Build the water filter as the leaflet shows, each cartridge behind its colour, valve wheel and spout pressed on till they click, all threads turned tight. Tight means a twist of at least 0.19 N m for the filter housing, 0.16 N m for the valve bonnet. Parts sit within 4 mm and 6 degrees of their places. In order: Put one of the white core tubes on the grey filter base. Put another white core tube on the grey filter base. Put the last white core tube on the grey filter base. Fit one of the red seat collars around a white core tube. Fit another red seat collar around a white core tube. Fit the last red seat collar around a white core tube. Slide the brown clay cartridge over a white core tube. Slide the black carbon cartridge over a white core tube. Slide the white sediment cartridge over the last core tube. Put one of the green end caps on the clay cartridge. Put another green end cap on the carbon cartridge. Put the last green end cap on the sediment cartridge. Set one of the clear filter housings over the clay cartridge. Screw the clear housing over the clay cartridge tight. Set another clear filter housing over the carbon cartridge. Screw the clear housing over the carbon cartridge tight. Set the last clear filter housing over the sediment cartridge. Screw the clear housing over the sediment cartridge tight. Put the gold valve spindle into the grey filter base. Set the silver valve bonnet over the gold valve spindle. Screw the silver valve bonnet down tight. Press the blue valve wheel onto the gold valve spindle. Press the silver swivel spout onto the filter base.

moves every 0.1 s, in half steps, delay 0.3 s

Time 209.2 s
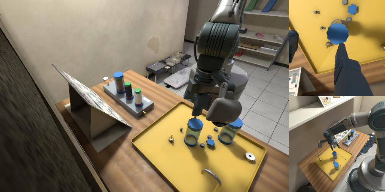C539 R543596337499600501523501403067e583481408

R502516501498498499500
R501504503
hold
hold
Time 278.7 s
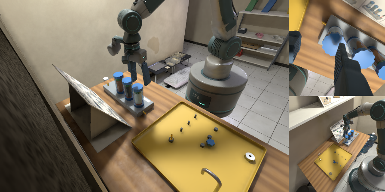C539 R485590390500600500417500556063e563482426

R567540417499478498500
R564548417499480498500
R561554421497480499500
R560558423498480501500
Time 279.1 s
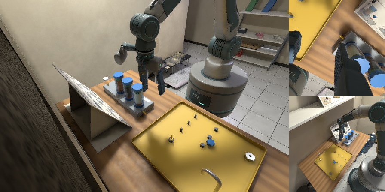C539 R499594372500600501409499542063e567482419

R559562426498480501500
R555564428497482499500
R545568444498486499500
R531568460498490499500
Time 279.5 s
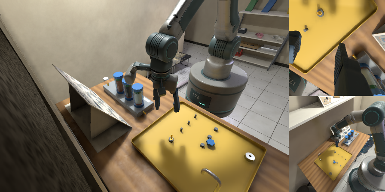C539 R512606355499600501404499529063e567486408

R516556480498494500500
R507538493
R502516502
hold
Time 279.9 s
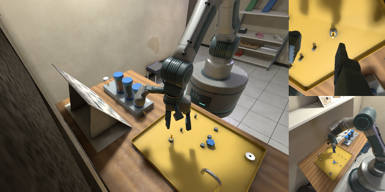C539 R520620344500600501402500519063e565492398

hold
hold
hold
R498498502
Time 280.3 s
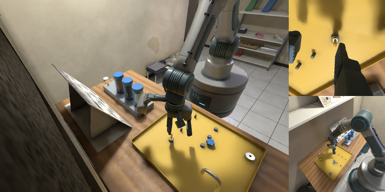C539 R521624343500600500402500519063e565493397

hold
R498498502
hold
hold
hold
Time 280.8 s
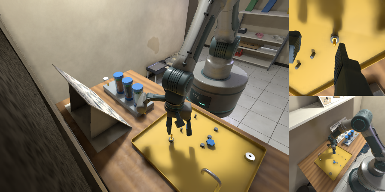C539 R520624344500600500402500519063e564493397

R502510500500500500460
R502524498500500500460
R502538498500500500460
R502540500500500500460
R505534503500500500476
R504522501
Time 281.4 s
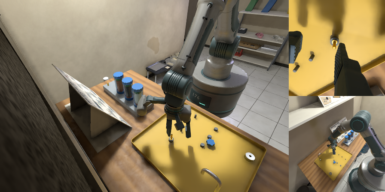C539 R520629343500600500402500519041e563496395

R502510502
hold
hold
hold
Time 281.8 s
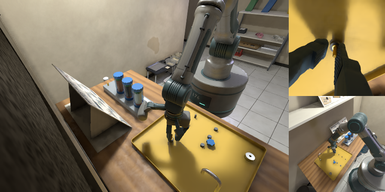C539 R521634343500600501402500519017e561499393

hold
hold
R500498502500500500482
hold
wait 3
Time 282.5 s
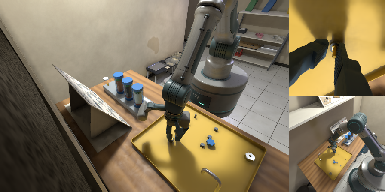C539 R521635343500600501402500519006e561499393

hold
R500488502
R500472502
R499446506
R492422514
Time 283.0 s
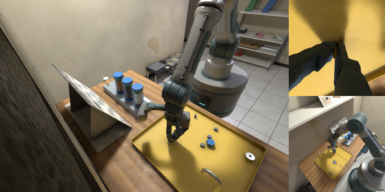C539 R521634343500600501402500519005e561498393

R483408530
R472406546
R461414560
R453424572
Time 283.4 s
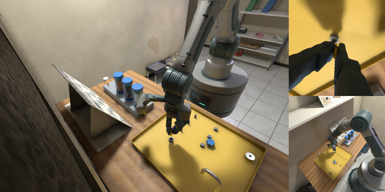C539 R519620345499600500402499519005e565491400

R448436579
R444444584
R443450586
R441454588
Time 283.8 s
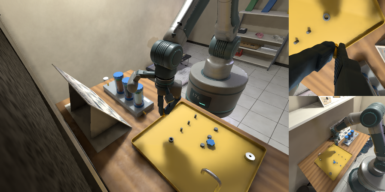C539 R509604359500600500402500519005e567484413

R439460589
R439466591
R438472593
R438476593
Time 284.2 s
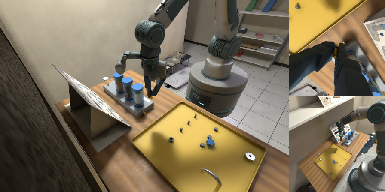C539 R497595377500600500402500519005e566482422

R438482593
R438488593
R436492593
R436496593
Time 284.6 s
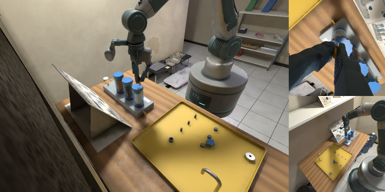C539 R484590396500600500402500519005e562482429

R438498593
R438500593
R438504593
R438508593
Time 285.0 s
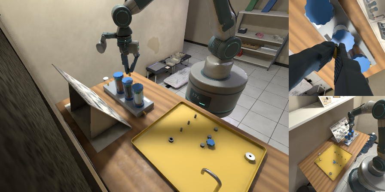C539 R470589416500600500402500519005e555485436

R441518590
R443534586
R451556574
R460578558
